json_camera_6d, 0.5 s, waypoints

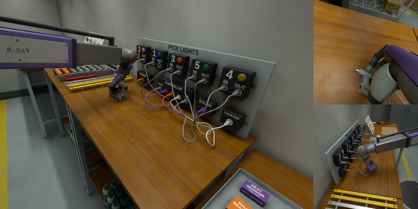R -196 -30 856, 25 92 30, -95 30 -13, 0, tips 17 37 105, 19 57 103, 7 32 68, -8 28 62, -17 31 55. Base. Camera 390, 6 -89 -46
{"arm": {"position": [-0.196, -0.030, 0.856], "rotation": [0.211, 0.253, -0.944, -0.946, 0.298, -0.132], "gripper": 0.000, "thumb": [0.017, 0.037, 0.105], "index": [0.019, 0.057, 0.103], "middle": [0.007, 0.032, 0.068], "ring": [-0.008, 0.028, 0.062], "little": [-0.017, 0.031, 0.055]}, "base": [0.000, 0.000, 0.000]}

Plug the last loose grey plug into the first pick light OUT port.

{"arm": {"position": [-0.200, -0.021, 0.827], "rotation": [-0.371, 0.316, -0.873, -0.920, 0.004, 0.393], "gripper": 0.000, "thumb": [0.022, 0.063, 0.083], "index": [0.025, 0.035, 0.084], "middle": [0.007, 0.032, 0.070], "ring": [-0.008, 0.029, 0.062], "little": [-0.016, 0.031, 0.057]}, "base": [0.000, 0.000, 0.000]}
